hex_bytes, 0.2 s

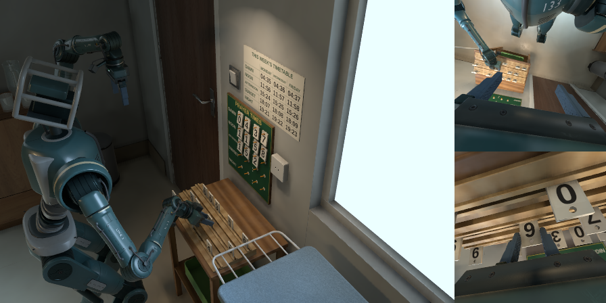R -102 1189 1278, 62 71 34, -47 -1 88, 39. L -415 665 1398, 0 100 0, -50 0 86, 110. Camera 1930, -1 55 83, 100 2 0

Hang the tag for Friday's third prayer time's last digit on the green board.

7CA7FF7CA800800800BA4800800800800800800000
